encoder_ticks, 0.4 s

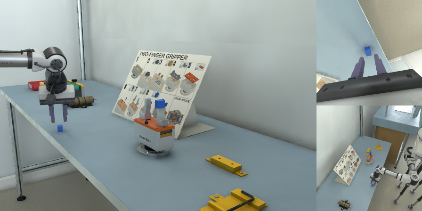R joints -107 97 90 112 -76 -83 99, 552 431 849, 9 33 -94, -96 27 0, 29. Torso joints 550. Base. Camera 263 -594 1141, 55 80 -24, 82 -57 0
831,3151,3077,3321,1180,1098,3179,29,550,0,0,2048

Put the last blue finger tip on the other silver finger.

836,3130,3114,3324,1214,1121,3164,29,552,0,0,2048
